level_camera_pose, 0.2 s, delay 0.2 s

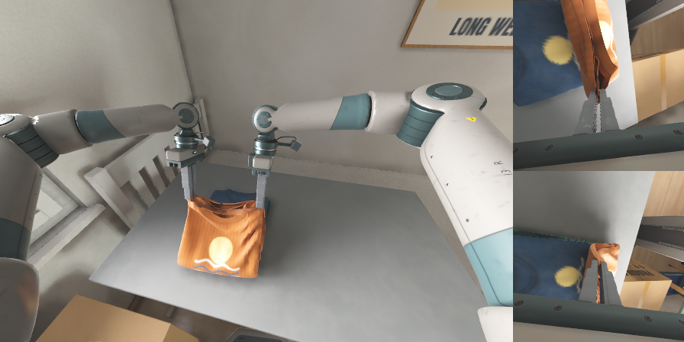R 12 435 351, -7 94 -34, -16 -35 -92, 6. L -225 440 390, -7 93 -35, -25 -36 -90, 7. Base. Camera 666, 0 65 76, 100 0 0
R503609338493594466484465408006 L444610348493593465475464410007 B500500500

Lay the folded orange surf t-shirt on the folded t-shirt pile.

R504611340493593465484465408007 L444613350493593465475464410008
